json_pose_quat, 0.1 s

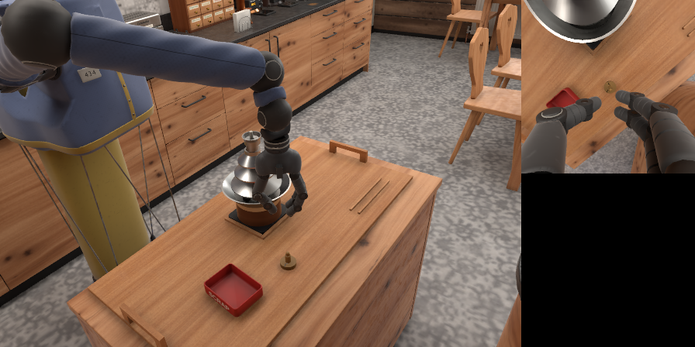R 871 -115 210, 0 0 -100, 84 55 0, 22, tips 0 -23 176, 15 22 178, -15 22 178. Base. Camera 1296 -820 863, -47 69 -55, 85 52 -8
{"arm": {"position": [0.871, -0.115, 0.210], "rotation": [0.001, -0.474, -0.880, -0.001], "gripper": 0.022, "thumb": [0.000, -0.023, 0.176], "index": [0.015, 0.022, 0.178], "middle": [-0.015, 0.022, 0.178]}, "base": [0.000, 0.000, 0.000]}

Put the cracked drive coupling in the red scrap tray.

{"arm": {"position": [0.880, -0.121, 0.159], "rotation": [-0.005, -0.508, -0.861, -0.004], "thumb": [0.000, -0.023, 0.177]}}
